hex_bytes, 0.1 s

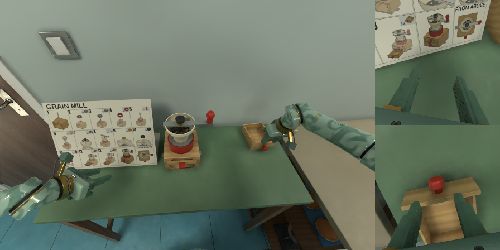R 376 565 425, -3 98 19, -99 0 -14, 44. L -314 533 247, 32 72 61, 89 -1 -46, 46. Base. Camera 1440, 0 73 68, 100 0 0

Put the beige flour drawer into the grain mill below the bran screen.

82380684180080080099080080080080080080094D800800800
